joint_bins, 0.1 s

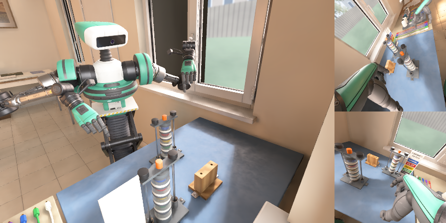R joints 69 65 -58 134 70 -63 54, 416 -87 234, -10 31 -94, 94 34 1, 49, tips 15 3 124, 15 90 125, 6 44 75, -10 40 66, -22 39 59. L joints -2 62 53 132 96 -102 -1, 330 350 335, 0 -1 -100, -87 50 0, 69, tips 15 12 123, 15 -101 125, 6 -43 75, -10 -40 67, -21 -39 60. Torso joints 243. Base. Camera 1095 -56 583, -85 33 -41, 38 92 -5

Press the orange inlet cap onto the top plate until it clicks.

done
